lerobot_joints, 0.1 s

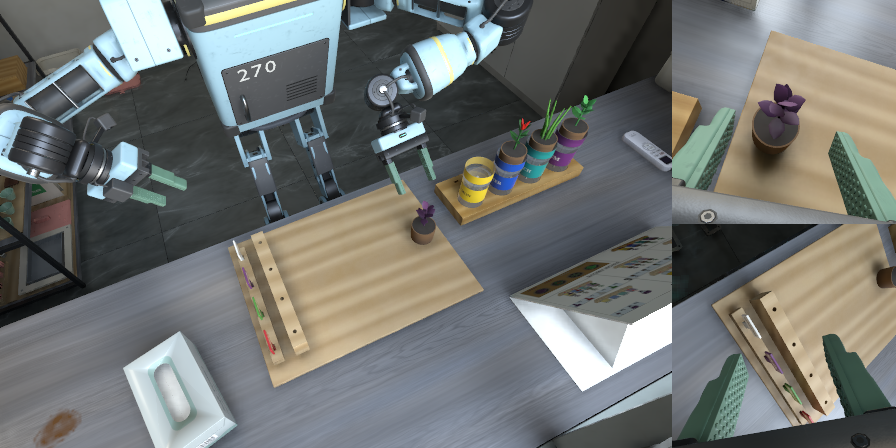R joints 47 75 -10 121 115 -89 54, 367 -313 283, 0 58 -81, 25 79 56, 56. L joints 107 43 -111 135 24 -86 -73, 468 175 158, 74 5 -67, 8 -100 1, 70. Torso joints 454. Base. Camera 960 -186 841, -56 18 -81, 40 91 -7
{"right_j1.pos": 46.6, "right_j2.pos": 75.1, "right_j3.pos": -9.7, "right_j4.pos": 120.8, "right_j5.pos": 115.1, "right_j6.pos": -89.2, "right_j7.pos": 54.5, "right_grip.pos": 51, "left_j1.pos": 107.1, "left_j2.pos": 43.3, "left_j3.pos": -110.9, "left_j4.pos": 134.6, "left_j5.pos": 23.9, "left_j6.pos": -86.4, "left_j7.pos": -73.3, "left_grip.pos": 64, "t1.pos": 454.3, "forward.pos": 0.0, "left.pos": 0.0, "turn_left.pos": 0.0}

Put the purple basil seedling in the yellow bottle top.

{"right_j1.pos": 46.5, "right_j2.pos": 75.2, "right_j3.pos": -9.6, "right_j4.pos": 120.7, "right_j5.pos": 115.2, "right_j6.pos": -89.1, "right_j7.pos": 54.4, "right_grip.pos": 51, "left_j1.pos": 106.6, "left_j2.pos": 43.0, "left_j3.pos": -111.2, "left_j4.pos": 133.5, "left_j5.pos": 23.1, "left_j6.pos": -85.6, "left_j7.pos": -73.5, "left_grip.pos": 64, "t1.pos": 454.3, "forward.pos": 0.1, "left.pos": 0.0, "turn_left.pos": 0.0}
